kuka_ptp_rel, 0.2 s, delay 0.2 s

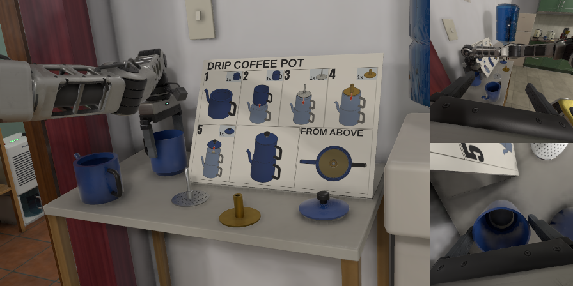R joints 76 18 -63 38 -118 94 118, 611 -250 68, -2 -5 -100, -97 22 1, 110. L joints 43 33 -13 117 -74 76 -36, 394 66 331, 6 -97 -24, -99 -1 -17, 110. Torso joints 417. Camera -447 -728 418, 91 30 -30, 28 -95 -11

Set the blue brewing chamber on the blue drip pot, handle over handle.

R: PTP_REL {A1 0.00, A2 -0.04, A3 -0.02, A4 -0.09, A5 0.00, A6 -0.03, A7 -0.05}
R: GRIP(70.0)
